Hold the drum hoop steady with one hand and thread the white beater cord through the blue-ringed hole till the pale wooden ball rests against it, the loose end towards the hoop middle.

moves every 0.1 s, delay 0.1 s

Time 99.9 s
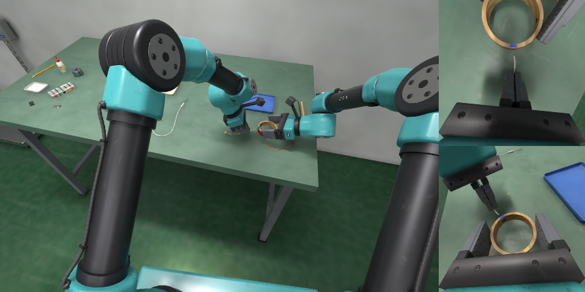C550 R547646402417539541544500590075 L527652400545589496491500400000

L504500501
L504499500
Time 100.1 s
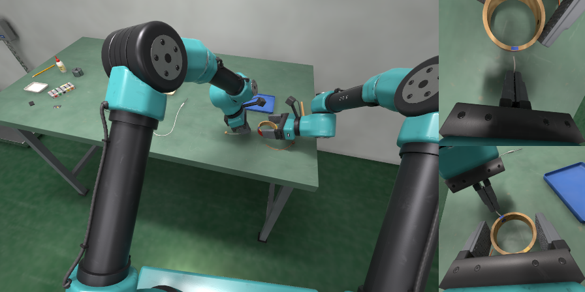C550 R547646402417539541544500590075 L528653400545589496491500400000

L504500500
L503500501
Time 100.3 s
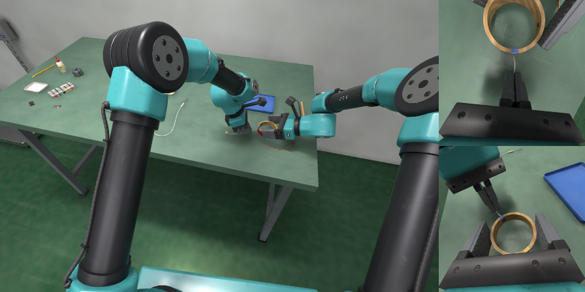C550 R547646402417539541544500590075 L529653400545589496491500400000

L502500501
L502501500
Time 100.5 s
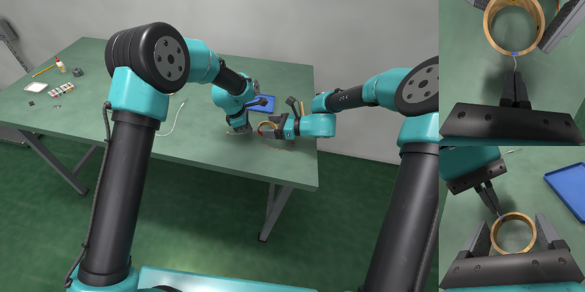C550 R547646402417539541544500590075 L529653400545589496491500400000

L502502500
L502501501
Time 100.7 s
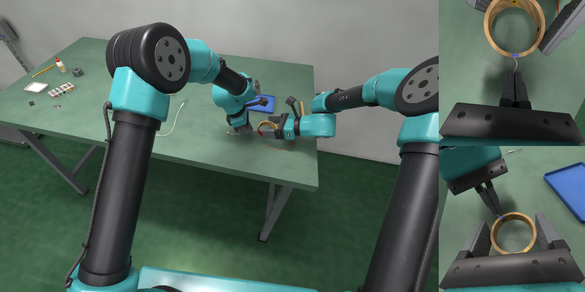C550 R547646402417539541544500590075 L530653400545589496491500400000

L502501502
hold
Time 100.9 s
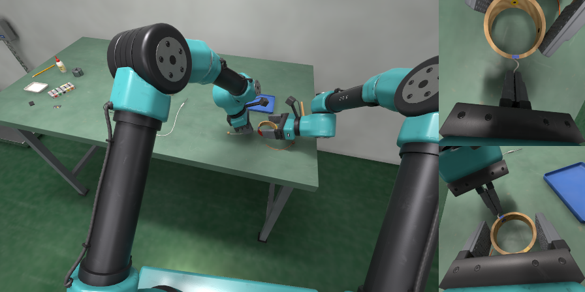C550 R547646402417539541544500590075 L530653400545589496491500400000

hold
L500500500
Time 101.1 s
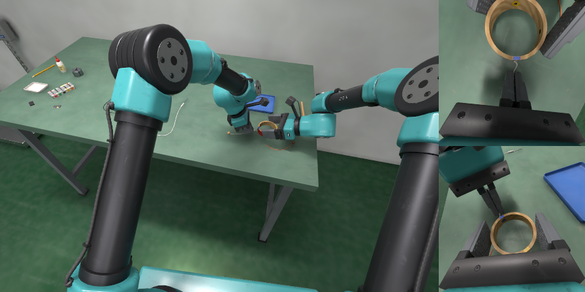C550 R547646402417539541544500590075 L530653401545589496491500400000

hold
hold
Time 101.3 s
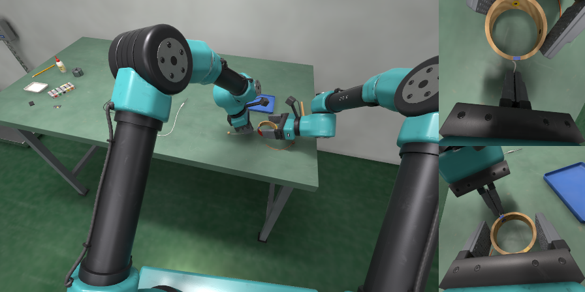C550 R547646402417539541544500590075 L530653401545589496491500400000

R504501501
R508501502
R509502502
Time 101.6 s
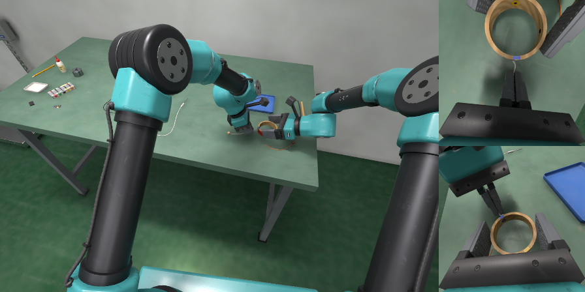C550 R548647403417539541544500590075 L530653401545589496491500400000

R508502502
R505501502
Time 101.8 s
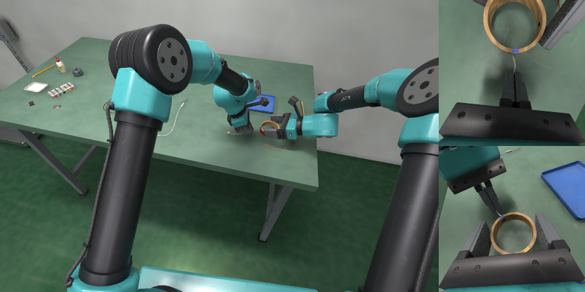C550 R550647403417539541544500590075 L530653401545589496491500400000

hold
hold
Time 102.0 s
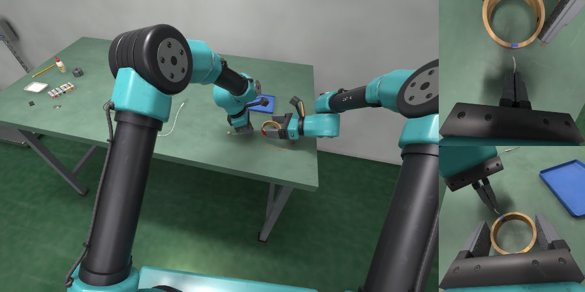C550 R551647403417539541544500590075 L530653401545589496491500400000

hold
R497499500
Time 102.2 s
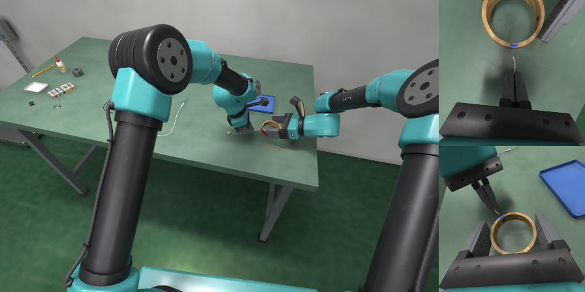C550 R551647403417539541544500590075 L530653401545589496491500400000

R495498500
R495498500
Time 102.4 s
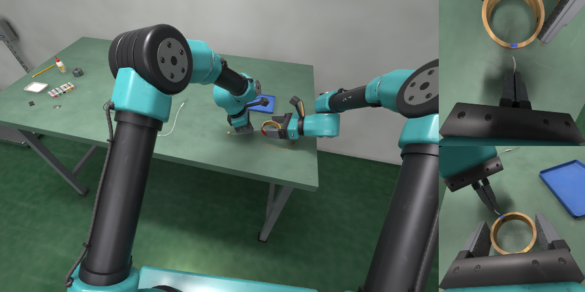C550 R550647403417539541544500590075 L530653401545589496491500400000

R496499500
R496500500
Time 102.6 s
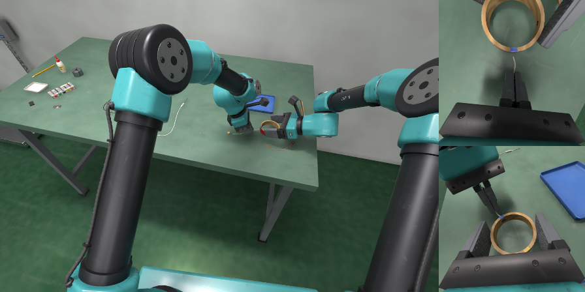C550 R549647403417539541544500590075 L530653401545589496491500400000

R497500499
R497500499
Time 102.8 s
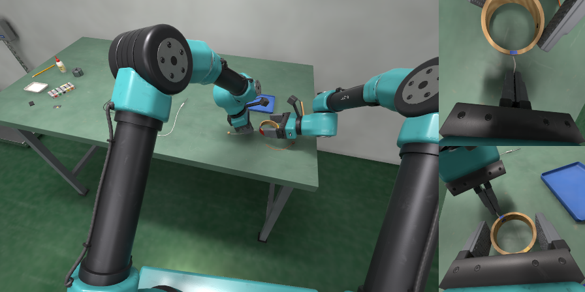C550 R548647403417539541544500590075 L530653401545589496491500400000

R498500500
L501500501
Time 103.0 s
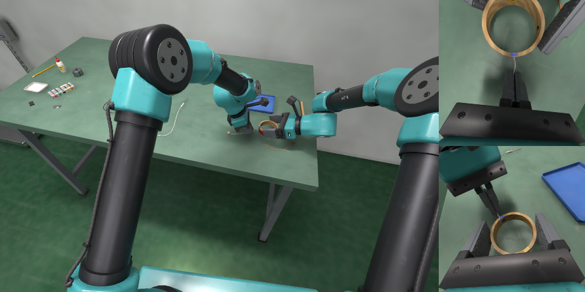C550 R548646403417539541544500590075 L530653401545589496491500400000

R499500500 L502501502
L502501502
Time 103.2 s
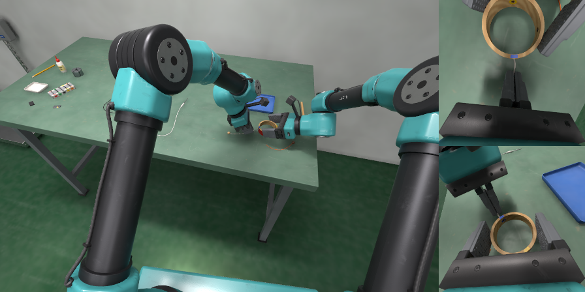C550 R548647403417539541544500590075 L531653401545589496491500400000

R500500500 L501500502
hold
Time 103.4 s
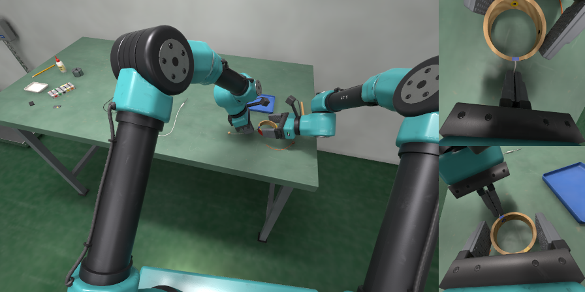C550 R547647403417539541544500590075 L531654401545589496491500400000

L500500501
hold
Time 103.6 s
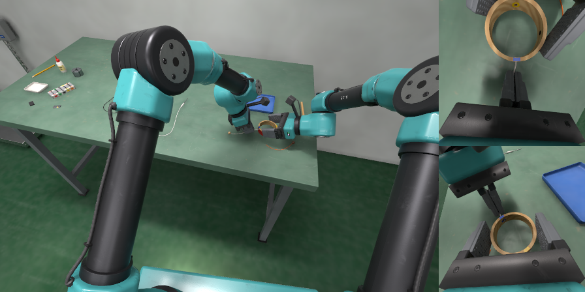C550 R547647403417539541544500590075 L531654402545589496491500400000

hold
hold
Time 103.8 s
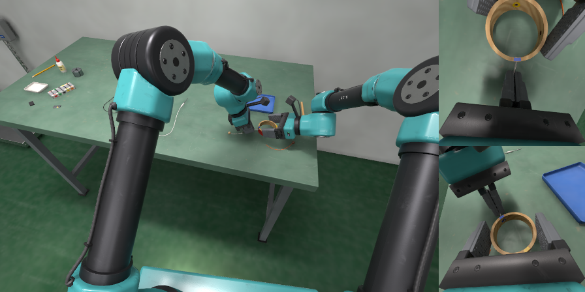C550 R547647403417539541544500590075 L531654402545589496491500400000

hold
R499503500 L501502499499497503500
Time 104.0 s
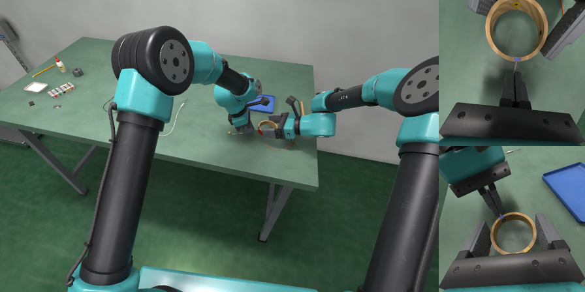C550 R547647403417539541544500590075 L531654402545589496491500400000

R498506500 L503503498498494507500
R498507500 L504503498498493508500
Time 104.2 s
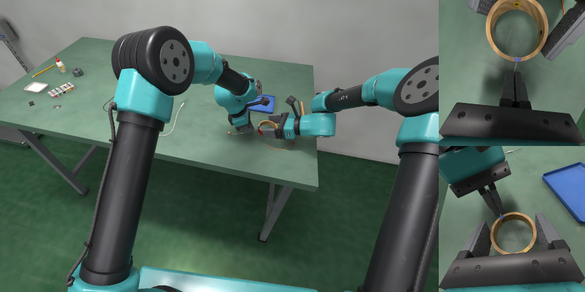C550 R547647403417539541544500590075 L531654402544590496493499400000

R498506500 L504503499498494508500
R499506500 L503504499498493508500
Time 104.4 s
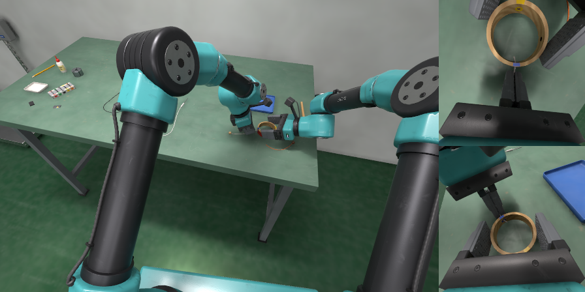C550 R547649403417539541544500590075 L532654401538592497498498400000

R499505500 L503504498498494507510
R499503499 L502502499499496504509
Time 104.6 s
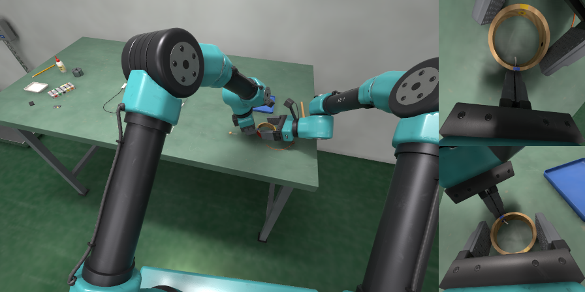C550 R546650403417539541544500590075 L533655401533594497503496400000

hold
hold
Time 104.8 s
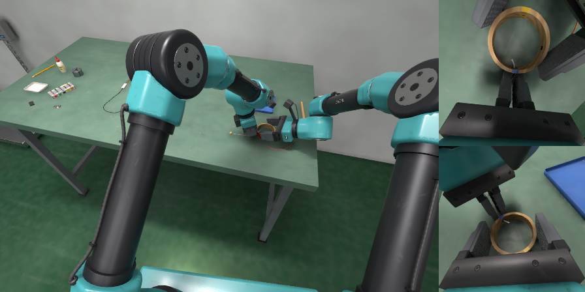C550 R546651403417539541544500590075 L533656401530595497507495400009

hold
hold
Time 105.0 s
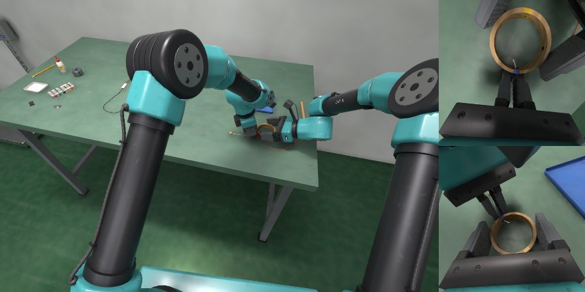C550 R546651403417539541544500590075 L533656401530596497507495400009

L499494500495505504500
L498488501490511508500
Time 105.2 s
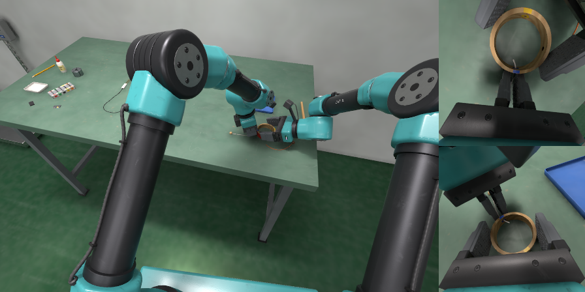C550 R546651403417539541544500590075 L533656401530596498507495400009

L498486501489512508500
L501488501490510507500
